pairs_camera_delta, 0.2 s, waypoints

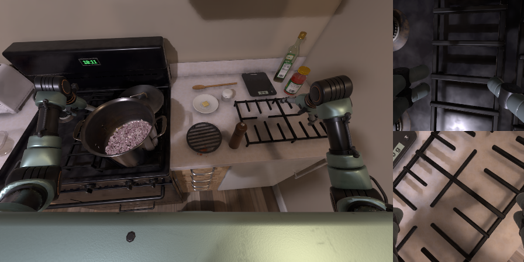R 431 -86 645, 25 12 96, 72 64 -27, 126, tips 0 -75 145, 12 74 147, -12 74 146. L -536 -88 723, -24 27 93, 97 6 23, 66, tips 0 42 142, 12 -40 142, -12 -41 143. Base. Head 0 57. Camera 1582, 0 -54 -84

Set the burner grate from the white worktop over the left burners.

R: position x=-1 y=+0 z=-1 rotation rx=+0.1 ry=+0.1 rz=+0.0 thumb thumb_x=+0 thumb_y=+0 thumb_z=+0 index index_x=+0 index_y=-1 index_z=+0 middle middle_x=+0 middle_y=-1 middle_z=+0 | L: position x=-1 y=+0 z=+0 rotation rx=-0.3 ry=+0.3 rz=-0.1 grip=+1 thumb thumb_x=+0 thumb_y=+0 thumb_z=+0 index index_x=+0 index_y=+0 index_z=+0 middle middle_x=+0 middle_y=+1 middle_z=+0 | base forward=+4 left=-7 turn_left=+0.4
